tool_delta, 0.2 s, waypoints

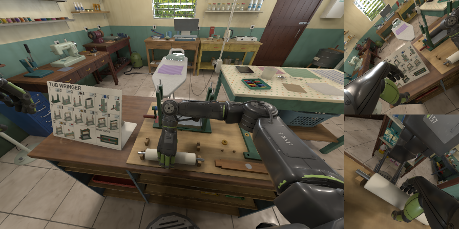R -1 485 254, 0 100 0, -12 0 -99, 64, tips 15 7 124, 21 86 125, 4 86 125, -13 87 122, -27 89 109. L -372 187 197, 0 100 0, -12 0 -99, 44, tips 15 -18 124, 21 -76 126, 4 -77 125, -13 -77 122, -28 -79 109. Base. Head -8 42. Camera 529, 0 67 74, 100 0 0

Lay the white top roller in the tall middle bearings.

R500500503500500500500t500500500i500500500m500500500r500500500l500499500 L500500500t500500500r500500500l500500500 B500500500 E500500
